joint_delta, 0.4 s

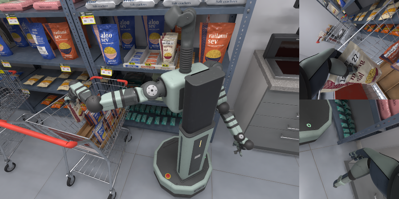R joints -16 12 8 44 17 84 28, -214 -354 448, -19 -13 -97, 94 -30 -14, 81, tips 13 -10 103, 18 89 104, 3 90 105, -11 90 102. L joints 140 88 44 76 56 21 -63, 446 671 872, 8 7 -99, -68 -72 -10, 6, tips 13 -27 105, 18 -45 106, 4 -45 105, -11 -40 102. Torso joints 638. Base. Camera -583 460 1631, 70 -26 -67, -41 -91 -8

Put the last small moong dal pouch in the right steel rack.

R500500500499500499500500 L526509520590549532525494t500496499i499502499m500501500r501501500 B500500500
